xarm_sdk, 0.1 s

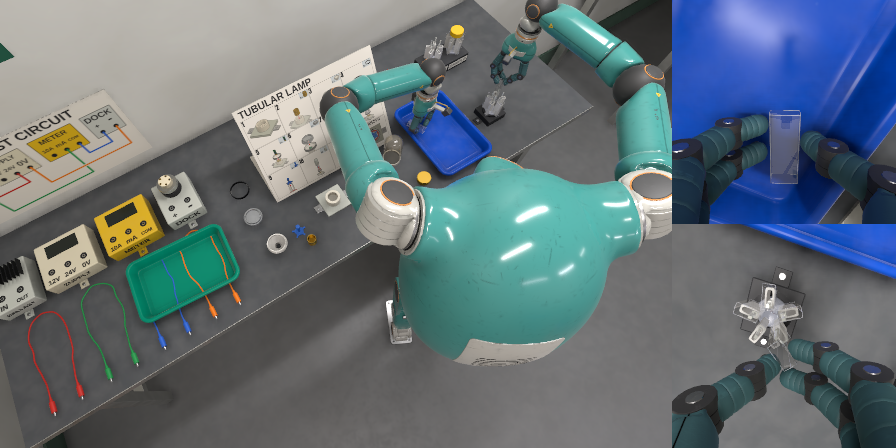R 574 -156 131, -5 6 -100, 62 78 2, 1, tips 0 -11 146, 12 11 147, -12 4 145. L 497 82 20, 2 -1 -100, -80 60 -2, 24, tips 0 21 145, 12 -20 147, -12 -20 147. Base. Camera -281 307 1074, 39 4 -92, -1 -100 -5
right.set_servo_cartesian([573.7, -156.1, 131.0, 178.9, -4.3, 141.5])
right.set_gripper_position(7)
right.move_thumb(0.0, -10.7, 145.7)
right.move_index(11.5, 11.1, 147.2)
right.move_middle(-11.5, 3.9, 145.2)
left.set_servo_cartesian([497.2, 82.5, 19.9, -178.8, 0.2, -126.7])
left.set_gripper_position(160)
left.move_thumb(0.0, 21.0, 145.2)
left.move_index(11.5, -19.7, 146.7)
left.move_middle(-11.5, -20.1, 146.8)
base.move(0.0, 0.0, 0.0)

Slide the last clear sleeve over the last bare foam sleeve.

right.set_servo_cartesian([571.5, -156.6, 122.2, 178.0, -2.7, 143.8])
right.set_gripper_position(2)
right.move_thumb(0.0, -6.3, 144.2)
right.move_index(11.5, 3.3, 144.3)
right.move_middle(-11.5, 4.6, 144.7)
left.set_servo_cartesian([497.5, 82.5, 20.2, -178.7, 0.2, -126.6])
left.set_gripper_position(155)
left.move_thumb(0.0, 20.2, 145.2)
left.move_index(11.5, -19.0, 146.7)
left.move_middle(-11.5, -19.9, 146.8)
